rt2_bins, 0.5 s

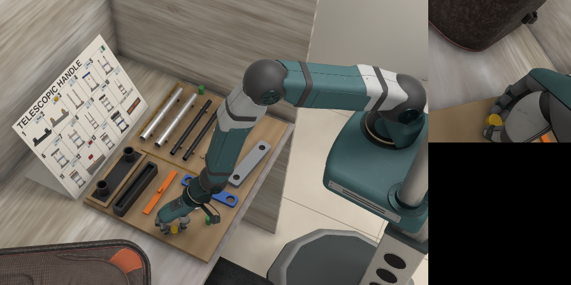R 453 385 35, 0 0 -100, 74 68 0, 16, tips 15 29 124, 21 60 125, 4 61 125. Base. Camera -82 989 1456, 34 -51 -79, -83 -56 1

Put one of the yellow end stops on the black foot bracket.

0 145 139 155 129 123 131 252 128 128 128 128 128 128 128 128 128 128 128 128
